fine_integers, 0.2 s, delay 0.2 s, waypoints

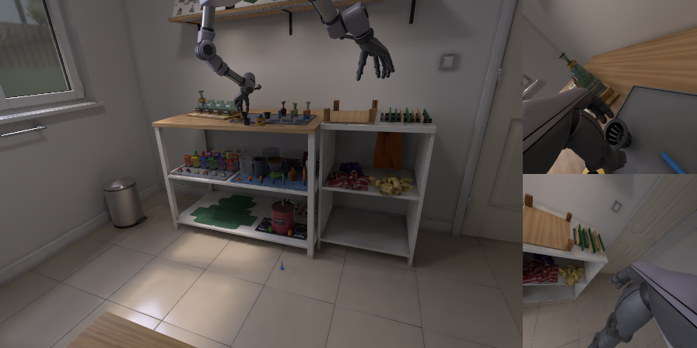R 354 -517 1130, 0 0 -100, 100 0 0, 96, tips 15 -12 123, 26 105 124, 5 106 125, -16 106 122, -40 102 103. L 199 366 910, 0 0 -100, 18 -98 0, 57, tips 15 -11 124, 24 -83 126, 5 -83 125, -11 -40 66, -27 -37 59. Base. Camera -526 -1335 1206, 40 83 -37, 89 -46 -6
35403,-51712,113032,-22205,-22221,1,9600,1501,-1206,12306,2592,10543,12444,500,10634,12532,-1610,10619,12174,-3972,10202,10318,19921,36569,90978,-31285,-2803,38,5716,1530,-1088,12422,2379,-8328,12552,500,-8280,12508,-1133,-4028,6557,-2699,-3737,5942,0,0,0

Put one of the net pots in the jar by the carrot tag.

35398,-51704,113032,-22204,-22217,3,9600,1499,-1201,12307,2592,10539,12445,500,10631,12533,-1610,10615,12175,-3972,10200,10320,19923,36568,89578,-31343,-2603,85,4349,1535,-1744,12422,2348,-7500,12552,500,-7476,12513,-1157,-4065,6528,-2723,-3731,5952,-21,-12,-4
